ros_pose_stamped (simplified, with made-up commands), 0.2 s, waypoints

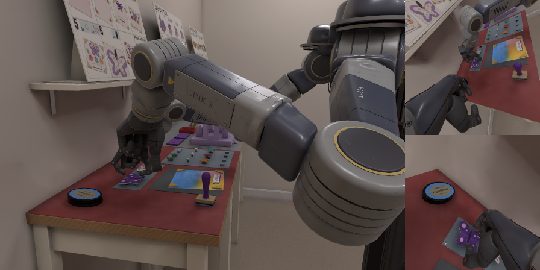R 608 7 839, 0 0 -100, 100 1 0, 26, tips 16 18 107, 16 76 108, 7 43 74, -10 40 66, -21 39 60. L 467 234 948, 0 0 -100, -65 76 0, 12, tips 18 -28 107, 17 -67 108, 6 -43 74, -10 -40 66, -22 -39 59. Base. Camera 255 761 1144, 19 -96 -22, -98 -20 1
right_pose: {position: {x: 0.6082, y: 0.0075, z: 0.8394}, orientation: {x: -0.705, y: -0.709, z: 0.000, w: 0.001}}
right_gripper: {position: 0.0263}
right_thumb: {thumb_x: 0.0157, thumb_y: 0.0182, thumb_z: 0.1067}
right_index: {index_x: 0.0162, index_y: 0.0758, index_z: 0.1075}
right_middle: {middle_x: 0.0065, middle_y: 0.0431, middle_z: 0.0738}
right_ring: {ring_x: -0.0100, ring_y: 0.0401, ring_z: 0.0660}
right_little: {little_x: -0.0212, little_y: 0.0387, little_z: 0.0597}
left_pose: {position: {x: 0.4668, y: 0.2342, z: 0.9482}, orientation: {x: 0.345, y: -0.939, z: 0.001, w: 0.001}}
left_gripper: {position: 0.0123}
left_thumb: {thumb_x: 0.0176, thumb_y: -0.0277, thumb_z: 0.1066}
left_index: {index_x: 0.0172, index_y: -0.0669, index_z: 0.1077}
left_middle: {middle_x: 0.0065, middle_y: -0.0433, middle_z: 0.0744}
left_ring: {ring_x: -0.0098, ring_y: -0.0401, ring_z: 0.0658}
left_little: {little_x: -0.0217, little_y: -0.0387, little_z: 0.0592}
base: {forward: 0.0000, left: 0.0000, turn_left: 0.000}

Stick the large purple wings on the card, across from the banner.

right_pose: {position: {x: 0.6076, y: 0.0074, z: 0.8297}, orientation: {x: -0.705, y: -0.709, z: 0.000, w: 0.001}}
right_gripper: {position: 0.0268}
right_index: {index_x: 0.0160, index_y: 0.0760, index_z: 0.1080}
right_middle: {middle_x: 0.0065, middle_y: 0.0439, middle_z: 0.0732}
right_ring: {ring_x: -0.0100, ring_y: 0.0407, ring_z: 0.0660}
right_little: {little_x: -0.0209, little_y: 0.0386, little_z: 0.0598}
left_pose: {position: {x: 0.4670, y: 0.2340, z: 0.9481}, orientation: {x: 0.345, y: -0.939, z: 0.001, w: 0.001}}
left_gripper: {position: 0.0124}
left_thumb: {thumb_x: 0.0176, thumb_y: -0.0278, thumb_z: 0.1065}
left_index: {index_x: 0.0171, index_y: -0.0669, index_z: 0.1076}
left_middle: {middle_x: 0.0065, middle_y: -0.0433, middle_z: 0.0745}
left_ring: {ring_x: -0.0099, ring_y: -0.0401, ring_z: 0.0657}
left_little: {little_x: -0.0215, little_y: -0.0386, little_z: 0.0592}
base: {forward: 0.0001, left: 0.0000, turn_left: 0.000}
